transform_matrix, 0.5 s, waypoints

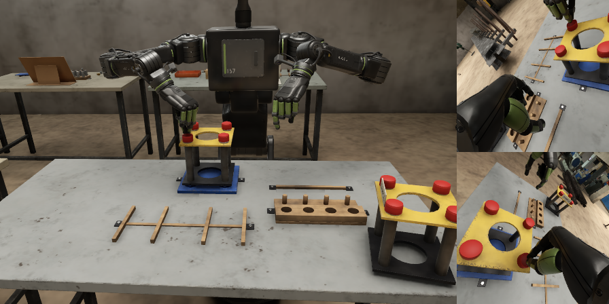R 494 -158 1004, 0 0 -100, 31 95 -1, 0, tips 14 40 124, 17 49 125, 7 43 66, -10 41 59, -21 41 53. L 472 138 1020, 0 0 -100, -79 62 0, 36, tips 15 -12 124, 15 -82 125, 7 -44 74, -10 -40 66, -21 -39 59. Base. Camera 1504 52 1359, -92 -8 -39, -7 100 -3
right matrix: -0.951 0.310 -0.003 0.494 0.310 0.951 -0.005 -0.158 0.001 -0.005 -1.000 1.004; gripper: 0.000; thumb: 0.014 0.040 0.124; index: 0.017 0.049 0.125; middle: 0.007 0.043 0.066; ring: -0.010 0.041 0.059; little: -0.021 0.041 0.053
left matrix: -0.616 -0.788 0.002 0.472 -0.788 0.616 0.004 0.138 -0.005 0.001 -1.000 1.020; gripper: 0.036; thumb: 0.015 -0.012 0.124; index: 0.015 -0.082 0.125; middle: 0.007 -0.044 0.074; ring: -0.010 -0.040 0.066; little: -0.021 -0.039 0.059
base: 0.000 0.000 0.000

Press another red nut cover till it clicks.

right matrix: -0.951 0.309 0.000 0.493 0.309 0.951 -0.001 -0.079 0.000 -0.001 -1.000 1.020; thumb: 0.017 0.059 0.117; index: 0.020 0.033 0.118; middle: 0.007 0.044 0.063; ring: -0.010 0.042 0.056; little: -0.021 0.042 0.051
left matrix: -0.616 -0.788 0.003 0.471 -0.788 0.616 0.004 0.138 -0.005 0.000 -1.000 1.020; thumb: 0.014 -0.011 0.124; middle: 0.007 -0.043 0.074; little: -0.021 -0.040 0.059
